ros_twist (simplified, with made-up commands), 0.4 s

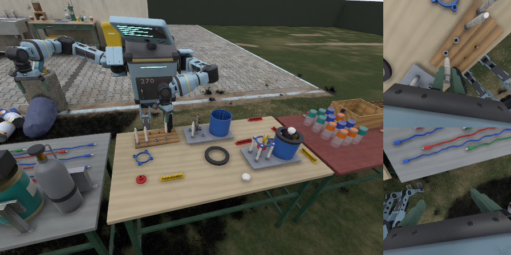R 223 -709 329, 0 0 -100, 0 -100 0, 110. L 427 38 172, 1 -1 -100, -87 -49 0, 15. Base. Camera 1403 -49 833, -78 21 -59, 23 97 4

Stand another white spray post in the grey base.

right_twist: {linear: {x: 0.000, y: 0.000, z: 0.000}, angular: {x: 0.00, y: 0.00, z: 0.00}}
right_gripper: {position: 0.110}
left_twist: {linear: {x: -0.057, y: 0.246, z: 0.005}, angular: {x: 0.00, y: 0.00, z: 0.00}}
left_gripper: {position: 0.010}
cmd_vel: {linear: {x: 0.000, y: 0.000}, angular: {z: 0.000}}
